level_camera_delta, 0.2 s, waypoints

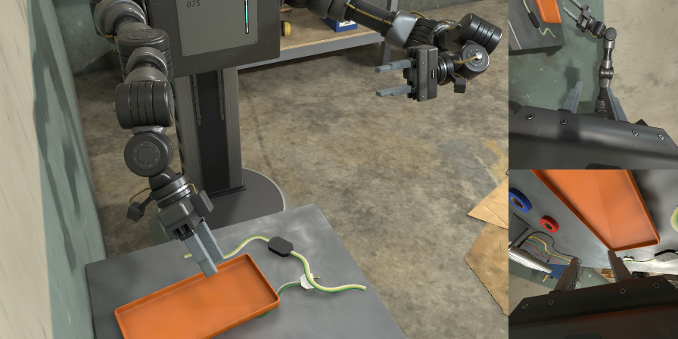R -86 690 598, 46 76 -46, 10 47 88, 52. L 258 584 996, -94 -1 -33, -10 -95 30, 40. Camera 809, -1 64 77, 100 2 0

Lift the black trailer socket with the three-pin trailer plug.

R512508494483477514500 L496509492517510506500
